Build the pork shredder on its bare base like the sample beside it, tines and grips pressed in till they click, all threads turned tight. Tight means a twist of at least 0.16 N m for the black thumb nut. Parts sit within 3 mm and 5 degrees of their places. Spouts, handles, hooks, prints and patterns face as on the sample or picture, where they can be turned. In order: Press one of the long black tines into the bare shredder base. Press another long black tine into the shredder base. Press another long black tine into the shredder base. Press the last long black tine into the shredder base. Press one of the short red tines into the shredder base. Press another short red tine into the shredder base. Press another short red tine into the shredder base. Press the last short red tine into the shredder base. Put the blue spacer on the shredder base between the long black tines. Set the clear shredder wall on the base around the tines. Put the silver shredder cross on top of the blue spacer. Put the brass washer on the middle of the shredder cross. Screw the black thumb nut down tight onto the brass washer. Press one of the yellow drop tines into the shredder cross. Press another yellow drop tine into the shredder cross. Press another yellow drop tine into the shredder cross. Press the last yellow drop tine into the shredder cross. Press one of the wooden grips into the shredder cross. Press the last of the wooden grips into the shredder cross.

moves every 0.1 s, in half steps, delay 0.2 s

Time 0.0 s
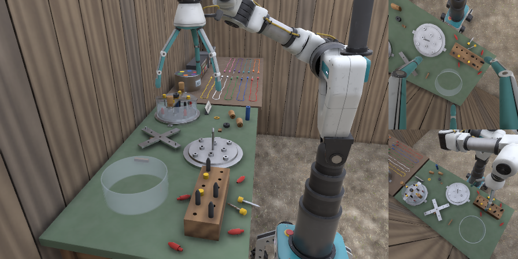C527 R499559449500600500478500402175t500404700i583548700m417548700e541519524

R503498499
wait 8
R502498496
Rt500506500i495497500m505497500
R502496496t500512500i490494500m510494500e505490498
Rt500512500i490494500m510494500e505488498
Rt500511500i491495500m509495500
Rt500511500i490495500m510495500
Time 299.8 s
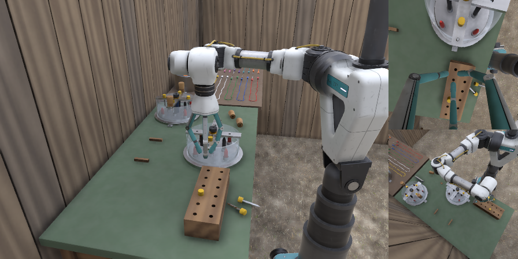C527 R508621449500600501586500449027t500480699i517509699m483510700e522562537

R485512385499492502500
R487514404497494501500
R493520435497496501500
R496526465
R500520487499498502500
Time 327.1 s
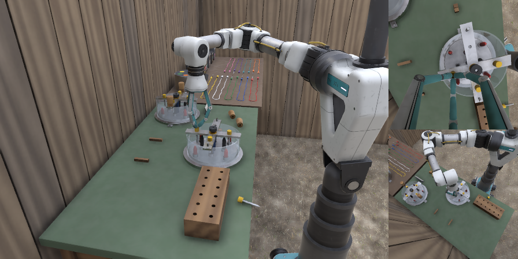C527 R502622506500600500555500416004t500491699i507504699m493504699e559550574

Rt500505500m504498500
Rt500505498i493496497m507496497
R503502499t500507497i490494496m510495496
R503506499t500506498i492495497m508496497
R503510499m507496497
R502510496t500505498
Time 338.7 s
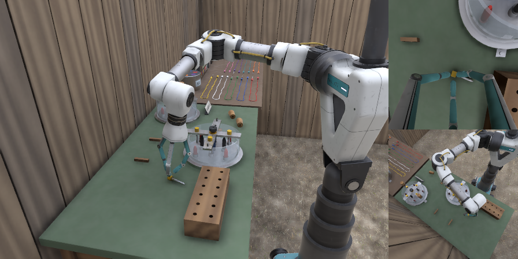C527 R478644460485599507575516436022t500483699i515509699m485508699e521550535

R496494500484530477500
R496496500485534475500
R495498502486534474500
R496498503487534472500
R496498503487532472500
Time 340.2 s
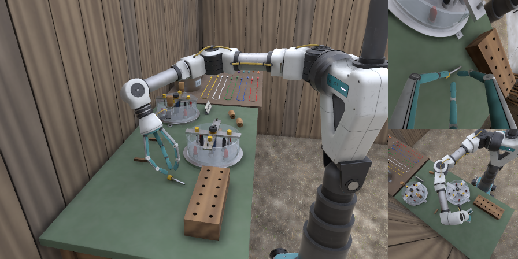C527 R477641460539589475508469405027t500480700i517510700m483510700e520565533

R500500500499518478500
R502500501500512485500
R503498499500508491500
R501498498502504496500
hold
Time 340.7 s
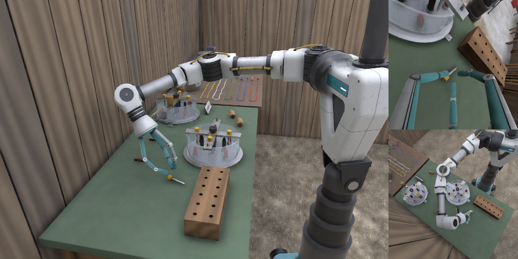C527 R477641460550580468488469406027t500480700i517510700m483510700e518570529

hold
hold
R504508497500494500500
R504520497500490500500
R502534496
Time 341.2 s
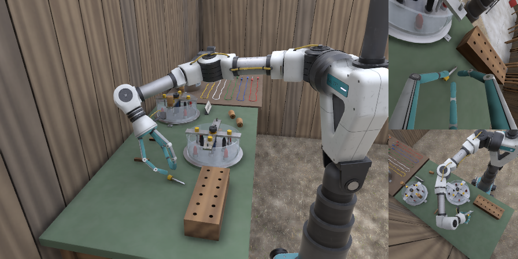C527 R477641460551580467486470406027t500480700i517510700m483510700e518570528

R501538498
R503536499
R503528499t500503500i497498500m502498500
R504518497t500505500i495497500m504497500
R504510497t500505500m504498500
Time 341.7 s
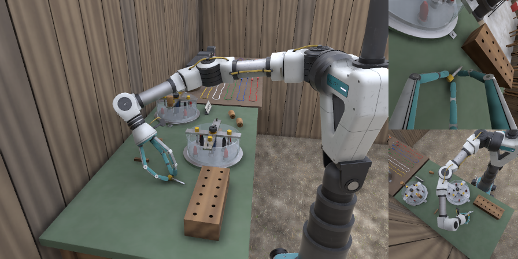C527 R477649460552580470490470405026t500481700i517510700m483510700e517574525

Rt500502499i498499499m502499499
Rt500504499i495497498m506496498
Rt500503499m505495498
Rt500503499m505494498
Rt500503499m505494498
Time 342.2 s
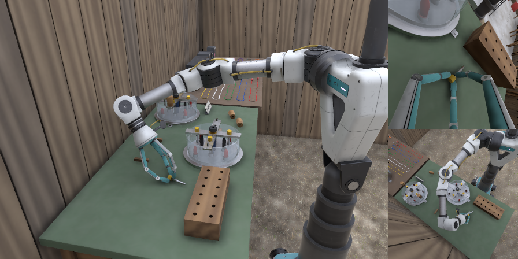C527 R477651460552580470490470405015t500486699i510506698m487509699e517575524

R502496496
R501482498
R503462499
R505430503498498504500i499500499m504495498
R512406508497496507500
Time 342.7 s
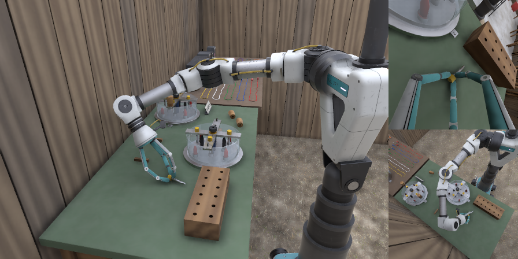C527 R477649460552580470490470405015t500485699i510505698m487508699e517574525

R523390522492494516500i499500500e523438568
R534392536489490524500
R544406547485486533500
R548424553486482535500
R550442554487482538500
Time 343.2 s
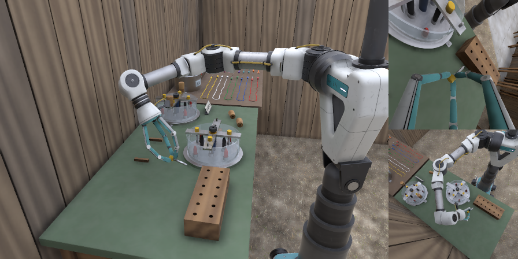C527 R481630465544584468498465406015t500485699i510506698m487508699e521564536

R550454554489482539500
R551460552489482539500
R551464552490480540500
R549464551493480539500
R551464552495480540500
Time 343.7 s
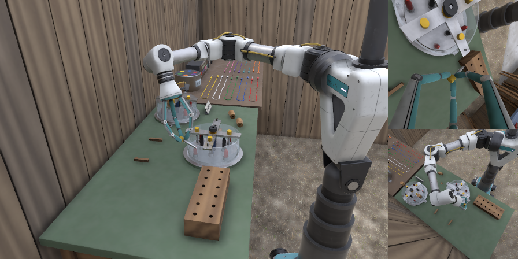C527 R490619476523591464522459411015t500485699i510506698m487508699e539557559

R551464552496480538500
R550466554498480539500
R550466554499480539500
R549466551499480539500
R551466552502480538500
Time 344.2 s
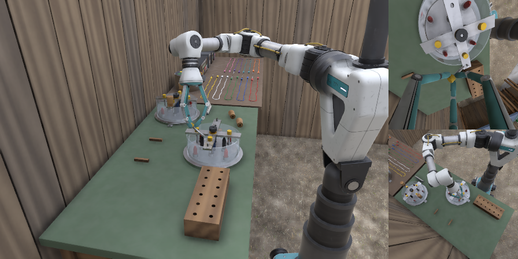C527 R500611490497593463549469419015t500485699i510506698m487508699e565556577

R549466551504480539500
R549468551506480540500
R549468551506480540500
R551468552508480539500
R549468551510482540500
